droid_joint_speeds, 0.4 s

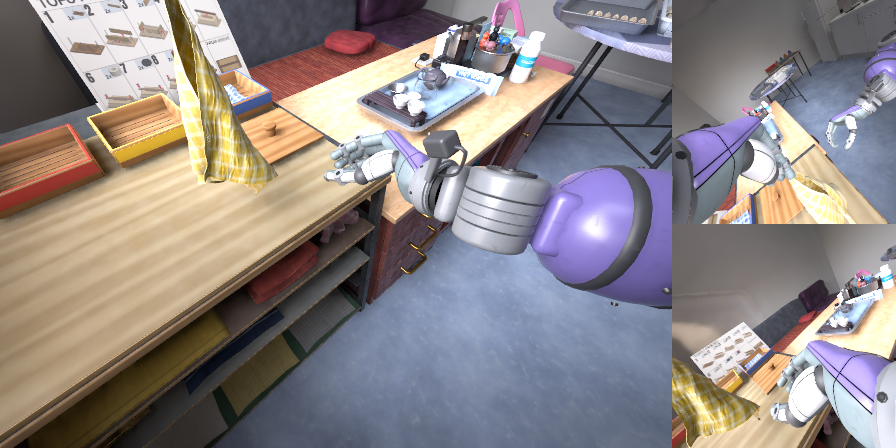R joints 98 52 -79 129 12 -44 140, 532 -1 166, 23 88 -42, 97 -25 0, 25, tips 15 27 124, 21 66 125, 4 67 126, -12 67 121. L joints 142 51 -71 86 110 -81 -11, 552 172 377, 5 -8 -100, -58 81 -10, 0, tips 11 -56 119, 20 -39 121, 3 -48 126, -12 -47 122. Torso joints 298. Base. Head 0 50. Camera 197 0 435, 64 0 -77, 0 -100 0

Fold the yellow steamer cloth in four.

[0.00, 0.00, 0.00, 0.00, 0.00, 0.00, 0.00, 0.74, 0.000, 0.000, 0.000, 0.000, 0.000, 0.000, 0.000, 0.000, 0.000, 0.000, 0.000, 0.000, 0.06, 0.05, -0.05, 0.19, -0.24, 0.08, 0.46, 1.00, 0.000, 0.000, 0.000, 0.000, 0.000, 0.000, 0.000, 0.000, 0.000, 0.000, 0.000, 0.000, 0.000, 0.000, 0.000, 0.000, 0.00, 0.00]
